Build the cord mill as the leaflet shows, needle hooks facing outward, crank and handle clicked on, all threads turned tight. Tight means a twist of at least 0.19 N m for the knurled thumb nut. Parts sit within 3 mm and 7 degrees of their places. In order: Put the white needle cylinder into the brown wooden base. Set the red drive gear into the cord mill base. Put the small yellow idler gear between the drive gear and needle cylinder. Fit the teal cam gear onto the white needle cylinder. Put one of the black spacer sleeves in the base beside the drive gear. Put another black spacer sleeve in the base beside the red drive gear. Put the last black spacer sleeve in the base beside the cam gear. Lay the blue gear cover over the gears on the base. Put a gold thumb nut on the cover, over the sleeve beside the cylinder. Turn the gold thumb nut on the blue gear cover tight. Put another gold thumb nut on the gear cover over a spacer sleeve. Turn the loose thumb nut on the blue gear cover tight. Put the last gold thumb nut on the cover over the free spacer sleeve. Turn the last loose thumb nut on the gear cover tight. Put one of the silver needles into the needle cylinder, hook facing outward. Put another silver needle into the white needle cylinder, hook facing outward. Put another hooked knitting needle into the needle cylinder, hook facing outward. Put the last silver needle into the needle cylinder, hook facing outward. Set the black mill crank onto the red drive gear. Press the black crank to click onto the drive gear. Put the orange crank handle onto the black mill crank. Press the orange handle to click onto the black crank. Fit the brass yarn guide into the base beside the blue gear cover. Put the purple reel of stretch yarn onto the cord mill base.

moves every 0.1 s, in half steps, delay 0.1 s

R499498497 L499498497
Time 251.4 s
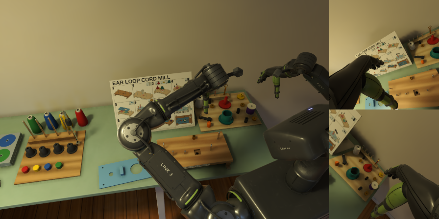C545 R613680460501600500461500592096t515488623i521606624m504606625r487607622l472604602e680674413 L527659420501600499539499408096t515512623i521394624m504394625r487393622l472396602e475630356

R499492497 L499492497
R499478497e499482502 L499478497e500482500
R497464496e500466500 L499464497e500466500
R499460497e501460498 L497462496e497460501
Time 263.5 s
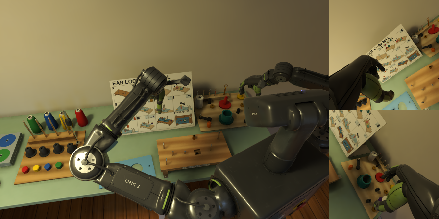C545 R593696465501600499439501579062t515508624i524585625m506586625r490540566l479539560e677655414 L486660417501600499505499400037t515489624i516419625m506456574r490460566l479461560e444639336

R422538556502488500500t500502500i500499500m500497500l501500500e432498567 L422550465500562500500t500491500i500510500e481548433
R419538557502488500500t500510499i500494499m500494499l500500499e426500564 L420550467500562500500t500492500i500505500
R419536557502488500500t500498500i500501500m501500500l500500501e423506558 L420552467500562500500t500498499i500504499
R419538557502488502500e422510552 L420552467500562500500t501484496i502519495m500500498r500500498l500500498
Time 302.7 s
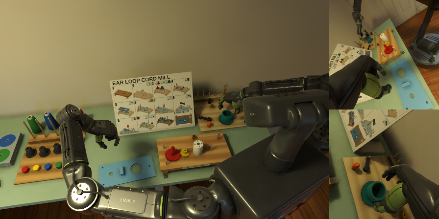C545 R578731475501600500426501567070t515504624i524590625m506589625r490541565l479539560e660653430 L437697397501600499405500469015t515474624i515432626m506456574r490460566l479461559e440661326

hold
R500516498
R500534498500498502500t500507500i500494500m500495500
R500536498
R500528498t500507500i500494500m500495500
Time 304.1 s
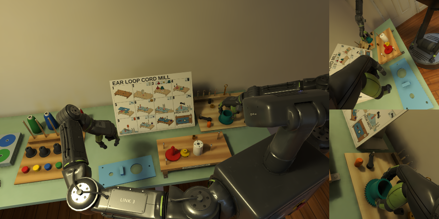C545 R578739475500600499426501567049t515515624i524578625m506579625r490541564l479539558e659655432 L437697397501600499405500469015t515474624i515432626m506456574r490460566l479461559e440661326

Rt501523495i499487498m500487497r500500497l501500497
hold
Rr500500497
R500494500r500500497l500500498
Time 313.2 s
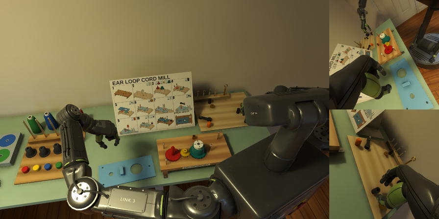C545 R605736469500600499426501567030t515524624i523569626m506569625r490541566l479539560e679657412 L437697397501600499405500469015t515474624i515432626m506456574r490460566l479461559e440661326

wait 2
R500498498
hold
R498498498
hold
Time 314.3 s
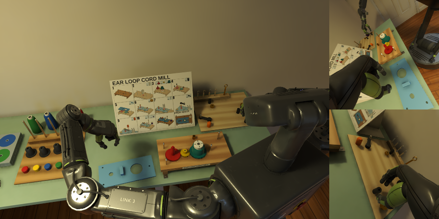C545 R604736469500600500426500567030t515524624i523569626m506569625r490541566l479539560e678657412 L437697397501600499405500469015t515474624i515432626m506456574r490460566l479461559e440661326

R498530498t500505500i500494500m500495500
R498534498
R500526498t500505500i500494500m500495500e491508509
R500512498500500500500t500504500i500493499m500495500e498506502
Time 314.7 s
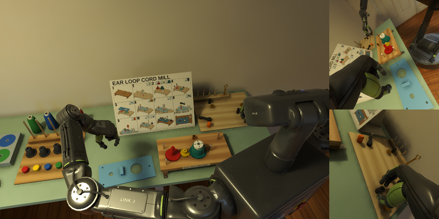C545 R604741469499600499426500567023t515528624i523565626m506566625r490541566l479539560e677657414 L437697397501600499405500469015t515474624i515432626m506456574r490460566l479461559e440661326

R500502498t500504500i500494500m500495500e498504500
Ri500494500m500495500
Rt500504500i500495500m500495500
Rt500499500i500494500m501500500
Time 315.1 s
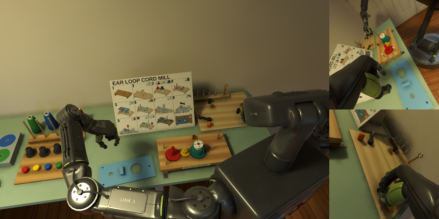C545 R604743469500600499426500567013t515532624i524558626m506561625r490541566l479539560e677658415 L437697397501600499405500469015t515474624i515432626m506456574r490460566l479461559e440661326

Rt500503499i500498499m500499499
Rt501510497i499496498m500496498r500500498l500500499
Rt502517495i498494497m499493497r500500497l501500497
Rt501513496i499495498m500494498
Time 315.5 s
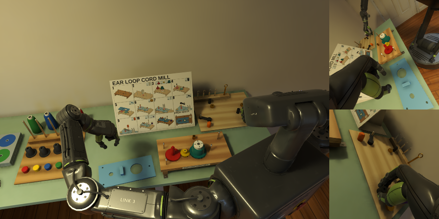C545 R604743469500600499426500567011t515532624i524555626m506559625r490541566l478539559e677658415 L437697397501600499405500469015t515474624i515432626m506456574r490460566l479461559e440661326

Ri499494498r500500497
Rr500500497l501500498
Ri498493497m500493497l500500498
R498494498t502512497r500500497l500500498
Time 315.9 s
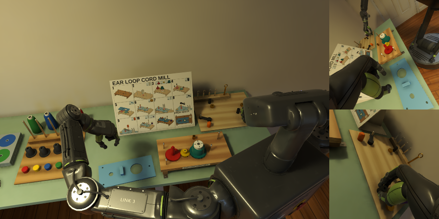C545 R604743469500600499426500567009t515534624i524555626m506559625r490540562l479539556e677658415 L437697397501600499405500469015t515474624i515432626m506456574r490460566l479461559e440661326

R487478492500496500500l500500498
R470462486500492500500t502513496m499493497r500501497l500501498
R441460474500484500500t502514496l500501498
R414466464500478500500r500501498l500501498
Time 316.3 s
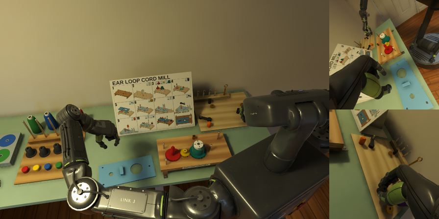C545 R601739468500600499424500565009t515533624i524555625m507559625r490541559l479540554e677658415 L437697397501600499405500469015t515474624i515432626m506456574r490460566l479461559e440661326

R403470458500474500500r499501498
R401474456500474500500t502514495i498492497l500501499
R401476456500474500500t502515495m500492496r499501499l500501499e442486551
R401476456500474502500r500501499e436484554
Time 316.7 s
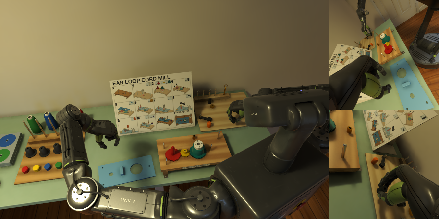C545 R581733460500600499414500550008t515534624i524555625m506559625r490542557l478541552e669657424 L437697397501600499405500469015t515474624i515432626m506456574r490460566l479461559e440661326

R403476456500474500500
R403476456500474500500t502516495
R403476458500472502500r500501500
R403474458500472502500e414482540
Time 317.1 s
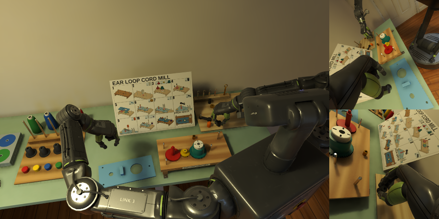C545 R560728451500600499405501532008t515534624i524555625m506559625r490543556l478542551e654654435 L437697397501600499405500469015t515474624i515432626m506456574r490460566l479461559e440661326

R403476456500474500500
R403474456500474500500
R403474456500474502500
R403476456500474502500e405486517
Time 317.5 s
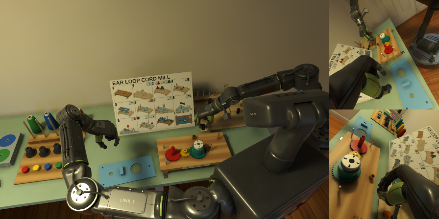C545 R539723442501600499401501512008t515534624i524555625m506559625r490543556l478542551e634650443 L437697397501600499405500469015t515474624i515432626m506456574r490460566l479461559e440661326

R405476456500474502500
R405474458502474500500
R405476458500474500500
R405476456500474502500e402506492
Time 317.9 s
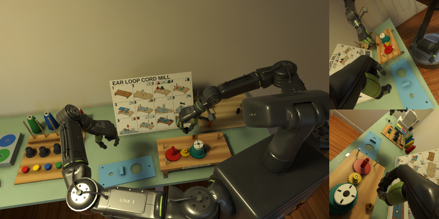C545 R517718433501600499400501493008t515534624i524555625m506559625r490543556l478542551e613648445 L437697397501600499405500469015t515474624i515432626m506456574r490460566l479461559e440661326

R409482459500474502500e405512487
R418490462500478502500e414518482
R443508474500484502500 Le499496504
R470520484500490502500
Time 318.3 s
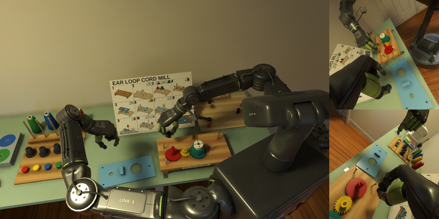C545 R497715424501600499403500474008t515534624i524555625m506559625r490543556l478542551e593651442 L437697397501600499405500469015t515474624i515432626m506456574r490460566l479461559e440661326

R489514494
hold
hold
hold
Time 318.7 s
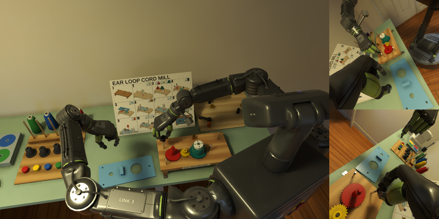C545 R492719422500600498405500470008t515534624i524555625m506559625r490543556l478542551e588654441 L437697397501600499405500469015t515474624i515432626m506456574r490460566l479461559e439660326

hold
hold
R504496501
R506496501
hold
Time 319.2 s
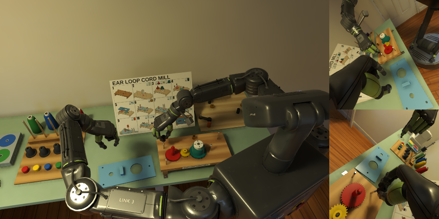C545 R492718422500600498405500470008t515534624i524555625m506559625r490543556l478542551e588654441 L437697397501600499405500469015t515474624i515432626m506456574r490460566l479461559e439660326

hold
hold
R501504496502500500500
R501510494504500501500
R501514494504500503500
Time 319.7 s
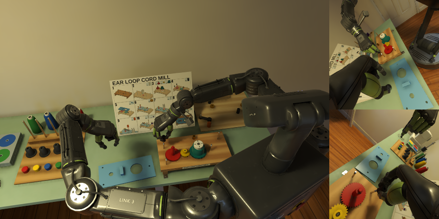C545 R493719422500600499405500470008t515534624i524555625m506559625r490543556l478542551e588654441 L437697397501600499405500469015t515474624i515432626m506456574r490460566l479461559e439660326

R503512496
R504512499
R502510498
R502516498
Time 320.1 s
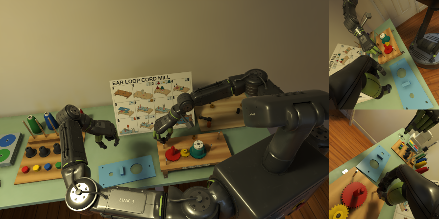C545 R493722421499600501405499470008t515534624i524555625m506559625r490543556l478542551e588655441 L437697397501600499405500469015t515474624i515432626m506456574r490460566l479461559e439660326

R502522498
R502524498
R502524498
R502526498
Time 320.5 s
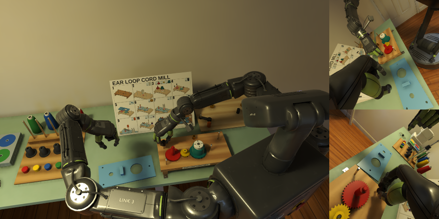C545 R492727421499600501405499470008t515534624i524555625m506559625r490543556l478542551e587658441 L437697397501600499405500469015t515474624i515432626m506456574r490460566l479461559e439660326

R502526498
R502524498
R504522501
R504512501
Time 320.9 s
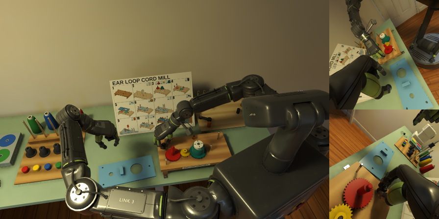C545 R492733421499600500405499470008t515534624i524555625m506559625r490543556l478542551e587661440 L437697397501600499405500469015t515474624i515432626m506456574r490460566l479461559e439660326

hold
hold
R502500498t500508498i499496499m500496499
Rt500499500i500499500m500499500
Rt500498500i500502500m500502500
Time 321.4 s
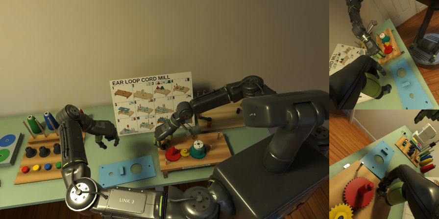C545 R492734421499600501405499470009t515533624i524556625m506559625r490543556l478542551e587662440 L437697396501600499405500469015t515474624i515432626m506456574r490460566l479461559e439660326

Rt500496500i500504500m500504500
Rt500493500i501512500m500508500r500499502l500499501
Ri500512500m500509500r500500504l501497503
Rt500497500i500508500m500505500r500499505l501498505
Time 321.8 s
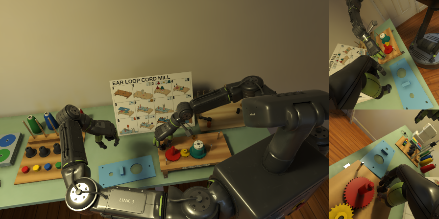C545 R492734421499600501405499470021t515528624i524563626m506565625r490543557l478541551e586663440 L437697397501600499405500469015t515474624i515432626m506456574r490460566l479461559e439660326

Ri499502500m500501500r500497505
Rr500497504l500500502
Ri500499500r500498503l500500502
Rr500500502
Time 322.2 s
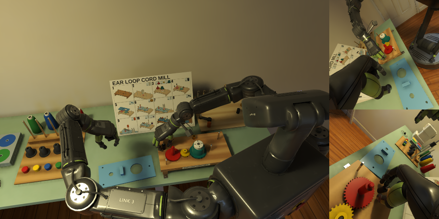C545 R492734421499600501405499470027t515526624i523568625m506568625r490540563l478539556e586663440 L437697397501600499405500469015t515474624i515432626m506456574r490460566l479461559e439660326

Rr500500502l500500502
Rr500500502
R502486498r500500502l500500502
R502466498
R508450501l501500501
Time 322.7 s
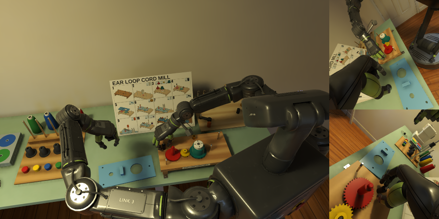C545 R492733421499600500405499470026t515526624i524567625m506567625r490540566l478539559e587662440 L437697397501600499405500469015t515474624i515432626m506456574r490460566l479461559e439660326

R513442506500502500500e513464506
R532448519500510500500t500498500i500502500m500502500e533460511
R561460539500518500500e562464517 Le501506504
R584476550498522500500e584472518
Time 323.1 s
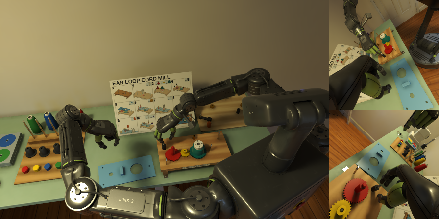C545 R497722424499600501403499475028t515525624i524568625m506568625r490540566l479539559e591655442 L437697396501600499405500469015t515474624i515432626m506456574r490460566l479461559e439659326

R593488555498524500500e591476513
R593494555500526500500e588486508
R593498555500526498500e591490503
R591498557500526498500e585494498
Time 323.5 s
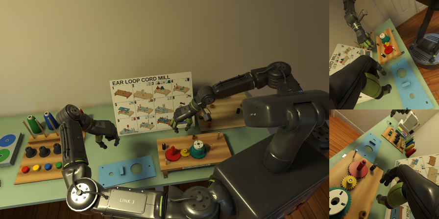C545 R516719436499600500400499493030t515524624i524569625m506569625r490540566l479539559e611650445 L437697397501600499405500469015t515474624i515432626m506456574r490460566l479461559e440661326

R593502555498526498500e586498492
R593496557500526500500e589500486
R595500556500526500500e583502481
R593498555500526500500
